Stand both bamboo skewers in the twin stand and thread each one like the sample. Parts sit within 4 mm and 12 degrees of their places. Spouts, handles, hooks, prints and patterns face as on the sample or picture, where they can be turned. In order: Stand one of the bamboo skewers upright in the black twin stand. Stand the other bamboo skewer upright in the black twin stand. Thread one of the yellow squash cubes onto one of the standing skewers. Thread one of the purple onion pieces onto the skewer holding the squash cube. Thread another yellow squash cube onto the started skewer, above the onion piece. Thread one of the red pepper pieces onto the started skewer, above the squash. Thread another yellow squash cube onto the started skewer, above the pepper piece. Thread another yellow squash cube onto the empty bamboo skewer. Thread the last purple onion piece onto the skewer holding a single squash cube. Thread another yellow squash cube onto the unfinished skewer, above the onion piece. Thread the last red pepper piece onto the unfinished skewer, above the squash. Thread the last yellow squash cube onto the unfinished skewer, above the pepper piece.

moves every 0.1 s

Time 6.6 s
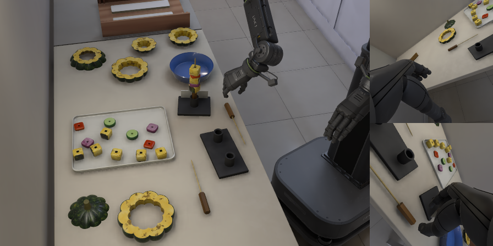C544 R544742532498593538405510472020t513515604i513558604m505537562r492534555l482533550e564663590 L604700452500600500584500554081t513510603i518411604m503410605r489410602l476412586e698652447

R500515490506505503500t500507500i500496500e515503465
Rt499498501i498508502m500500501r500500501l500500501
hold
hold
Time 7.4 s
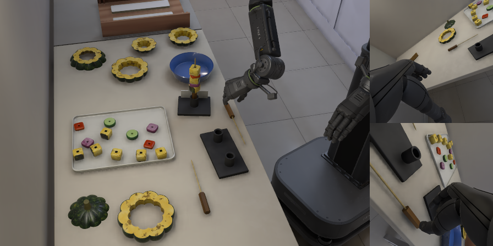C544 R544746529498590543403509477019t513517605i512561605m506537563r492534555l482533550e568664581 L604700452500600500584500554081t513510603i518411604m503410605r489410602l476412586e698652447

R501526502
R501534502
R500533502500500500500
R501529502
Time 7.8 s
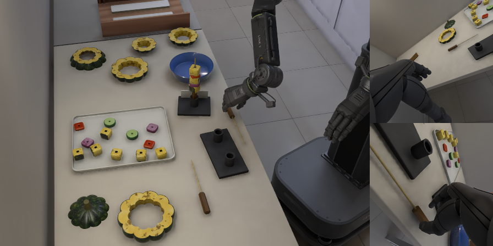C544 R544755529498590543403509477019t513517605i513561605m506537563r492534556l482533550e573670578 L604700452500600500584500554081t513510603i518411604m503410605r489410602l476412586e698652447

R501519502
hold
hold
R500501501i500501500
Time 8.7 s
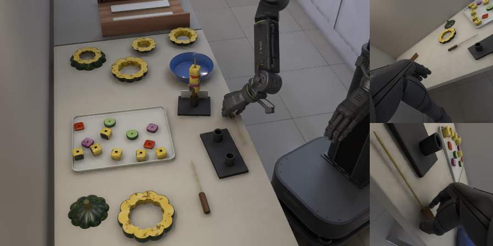C544 R544760529497590543403508477018t513518605i512560605m506537563r492534556l482533550e576673577 L604700452500600500584500554081t513510603i518411604m503410605r489410602l476412586e698652447

hold
R501503502t500505500i501495500
Rt500505500
R502502502i501495500
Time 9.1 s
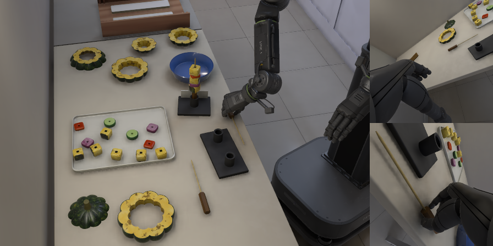C544 R543760529497590543403508477011t513524605i512559605m506537563r492534556l482533550e576673577 L604700452500600500584500554081t513510603i518411604m503410605r489410602l476412586e698652447

Rt500505500i501494500
R502503502t500505500
Rt500505500i501493500
R502502502
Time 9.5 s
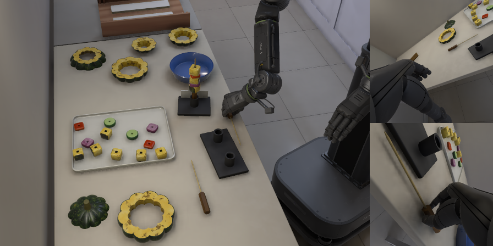C544 R543760529497590543403508477006t513529605i512558606m506537563r492534556l482533550e576673576 L604700452500600500584500554081t513510603i518411604m503410605r489410602l476412586e698652447

Rt500505498i501491498m500500499
R502499502t501510496i503485496m500500497r500500497l500500498
R501490500t501514494i503481494l501500498
R499480497m500500497
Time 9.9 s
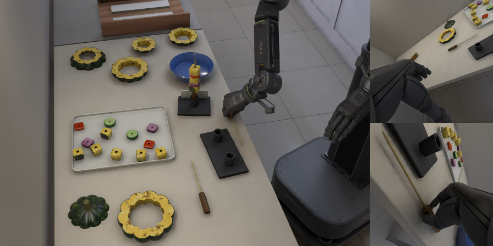C544 R544760529497590543403508476003t513530604i513555606m506537560r492534553l482533549e576672577 L604700452500600500584500554081t513510603i518411604m503410605r489410602l476412586e698652447

R496473493494501499500t501514495i502487496m500500497r500500498l501500498e484483507
R496473490487503499500t501509497i501492498r500500498
R495477489481504499500t501508498i501493498m500500497r500500498l500500498
R495481490477505499500r500500498l500500498
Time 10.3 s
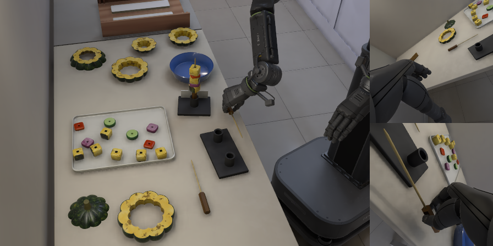C544 R542752525499594533403507478004t513529604i512555606m506537557r492534551l482533547e570667581 L604700452500600500584500554081t513510603i518411604m503410605r489410602l476412586e698652447

R495484490475506500500m500500498r500500498
R495485490474506500500r500501498l500501498
R495486490474506500500
R495487490475506499500
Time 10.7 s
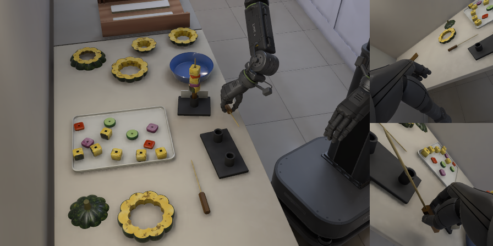C544 R541748521500600509402502482004t513529605i512555605m506537555r492534549l482534545e566666589 L604700452500600500584500554081t513510603i518411604m503410605r489410602l476412586e698652447

R495488490475505499500t500510497i501491498m500501499r500501499e495500521
R494488490474505499500t500508497i501493498
R494488490474505500500
R493488490474506500500t500509497i501492498
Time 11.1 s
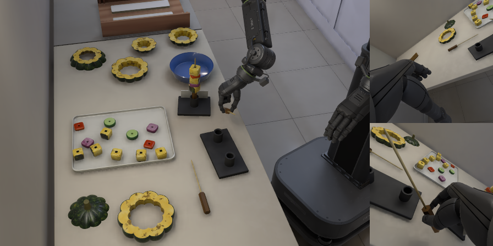C544 R539743516500597478401498489004t513529604i512555605m506538554r492535548l482534544e565667596 L604700452500600500584500554081t513510603i518411604m503410605r489410602l476412586e698652447

R494489490475506499500t501510497i502491498
R492489490474506499500t501512496i502489497m500500499l500501499
R492491490474506499500t501513496i502487497r500501499
R492492489474506500500t501514495i501486496e508515510
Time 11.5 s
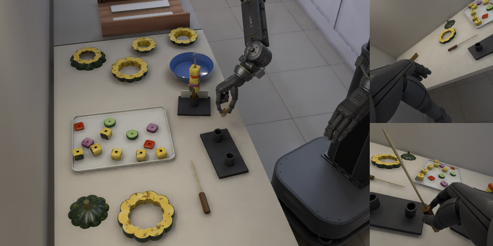C544 R536740512499589455400497496004t513530604i513555605m506538554r492535548l482535543e566670602 L604700452500600500584500554081t513510603i518411604m503410605r489410602l476412586e698652447

R492492488474506500500t502516494i502485495
R493493488474506500500
R493494487474505500500t501514495i502487496m500500499e520527503
R493494487475505500500t501516494i502486495e527533501
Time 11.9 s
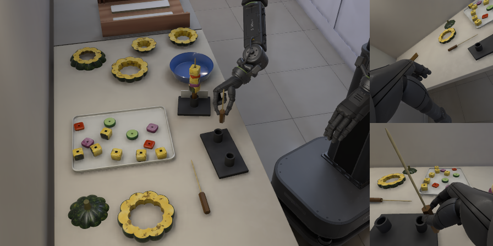C544 R533737506495570429400497504004t514530604i513554605m506538553r492536547l482535543e570676604 L604700452500600500584500554081t513510603i518411604m503410605r489410602l476412586e698652447

R494494487475505500500e532536498
R494495488476506500500e534535494
R495497491480505500500e531530491
R496499494485504500500e526522490
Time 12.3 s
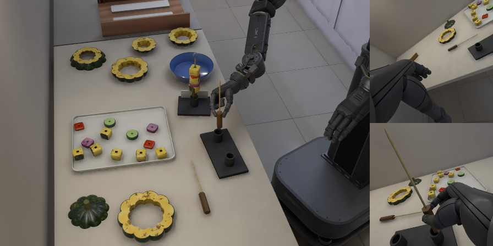C544 R531735501491549414400499510003t514530604i513554605m506538552r492536547l482535543e580687603 L604700452500600500584500554081t513510603i518411604m503410605r489410602l476412586e698652447

R498499497491503500500e517514492
Rt501514495i502488497
Rt500509497i501492498
Rt500508498i501494499m500500501
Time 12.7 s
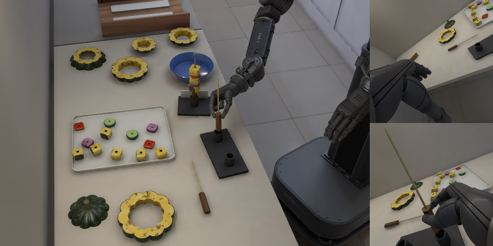C544 R530734500489543410401500512004t514530604i513555605m506538552r492536547l482535543e584691602 L604700452500600500584500554081t513510603i518411604m503410605r489410602l476412586e698652447

Rr499500501l500500501
Rm500500502
Ri501492498r500499501
hold
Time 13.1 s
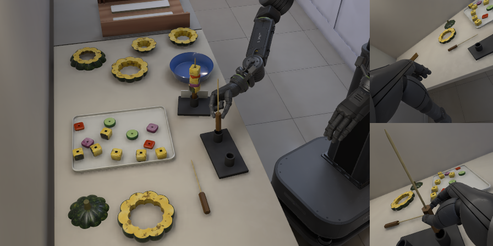C544 R530734500489543410401500512004t513530605i513556606m506538554r491536548l482535544e584691601 L604700452500600500584500554081t513510603i518411604m503410605r489410602l476412586e698652447

R501498502
hold
hold
R501499502
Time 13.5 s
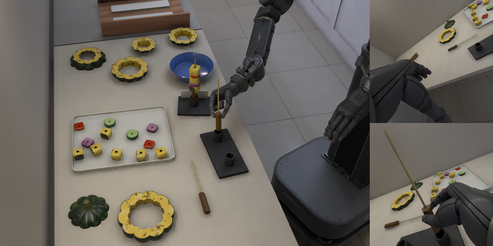C544 R530734500489543410401500512004t513530605i512555605m506538554r492535549l482535544e584691602 L604700452500600500584500554081t513510603i518411604m503410605r489410602l476412586e698652447

hold
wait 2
R501499501501500502500
R502500501502500504500e505503497
R503501500503500504500
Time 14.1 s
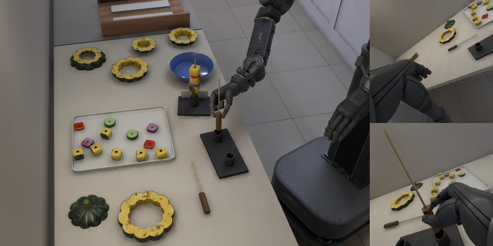C544 R531734500488544411401498512004t513530605i512555605m506538554r492535549l482535544e584691602 L604700452500600500584500554081t513510603i518411604m503410605r489410602l476412586e698652447

R503503500502500504500e510506495
R502505501502500503500
R502507501e511508494
R501508501e511507494
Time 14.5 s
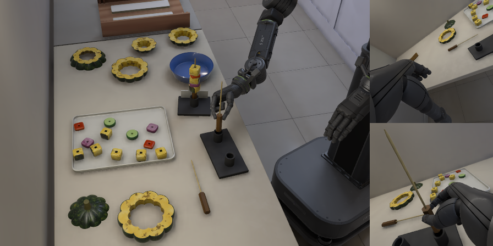C544 R531736500487545412401494512004t513530605i512555605m506538554r492535549l482535544e587693601 L604700452500600500584500554081t513510603i518411604m503410605r489410602l476412586e698652447

R501509502e512507493
R500512502e513507490
R500514501e513506488
R500518501e513506485
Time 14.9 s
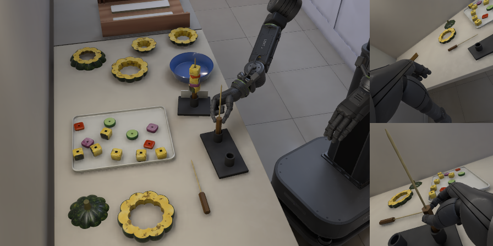C544 R531740500487545412401494512004t513530605i512555605m506538554r492535549l482535544e591695598 L604700452500600500584500554081t513510603i518411604m503410605r489410602l476412586e698652447

R501519501499500500500e516506482
R500515499e524508478
R501514501e530509476
R502512503e525507482
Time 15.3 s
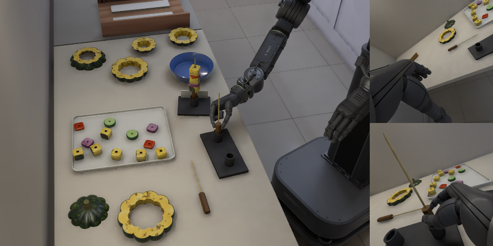C544 R531745499487544411401494512004t514530605i512555605m506538554r492535549l482535544e598698592 L604700452500600500584500554081t513510603i518411604m503410605r489410602l476412586e698652447

Re515504489
Rt500510496i501492498
Rt500508497i501493498
Rt499509497i501491498
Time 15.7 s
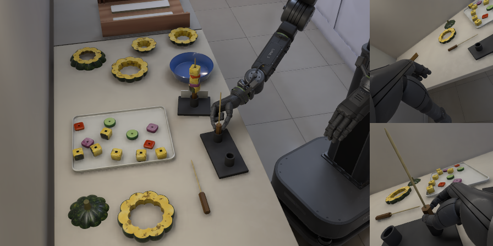C544 R531747500487544411401494512004t514530604i513555605m506538554r492535549l482535544e602699590 L604700452500600500584500554081t513510603i518411604m503410605r489410602l476412586e698652447

Rt499511496i501490497m500500499r500501499
Rt500506498i501495499
R500499502t500500501i500501500m500500501r500499500
Rt500499500m500500501r500499501
R500498503t500498500i500502500
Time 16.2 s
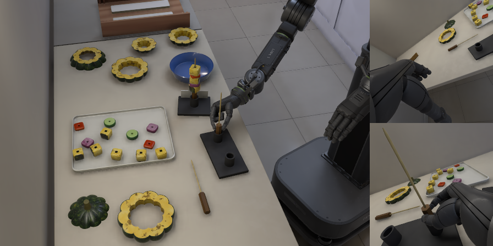C544 R531747500487545411401494512005t515529605i513556605m506538554r492535548l482535544e602699590 L604700452500600500584500554081t513510603i518411604m503410605r489410602l476412586e698652447

R501497503t500498499i500502500
R501497504t500497500i500503500
R501494507t499489500i500508500m500499503r500500502l500500501
R500489513t499488500m500499505r500500503l501498503
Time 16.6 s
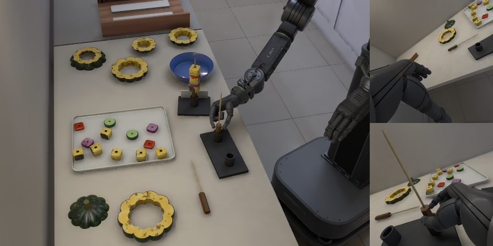C544 R531747501487545412401494512012t514524605i513561605m506537555r492535549l482535544e602700591 L604700452500600500584500554081t513510603i518411604m503410605r489410602l476412586e698652447

R499481519501499502500t499491500i500503500m499500505r500500503
R497473522502496505500m499500504r500500503l500499502
R496471521504493509500t499498500m500500503l500500501
R496473517505489513500m500500502l500500501
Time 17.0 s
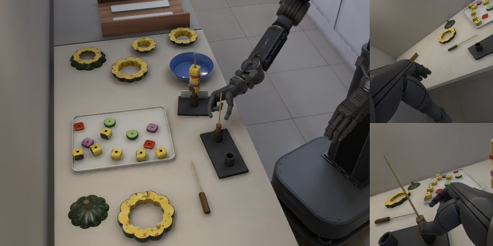C544 R530740507487546412401489509022t513516605i513564605m505537561r492535553l482533547e599700602 L604700452500600500584500554081t513510603i518411604m503410605r489410602l476412586e698652447

R496476513506487516500r500500502l500500501
R496477510506486518500l500500501
R495478509506485519500l500500501
R494478509506485519500r500499501l500500501
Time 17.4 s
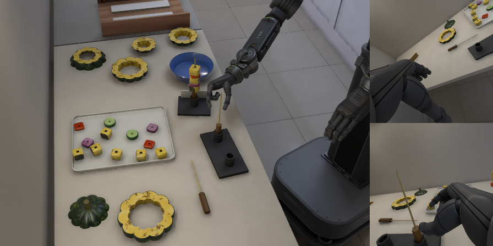C544 R529733510491550414404471493023t513515605i513564605m505537562r492535555l482533548e595698610 L604700452500600500584500554081t513510603i518411604m503410605r489410602l476412586e698652447

R494478508507485519500
R494478508507485519500
R494478508507485519500l501499501
R494478508506486519500e500499501
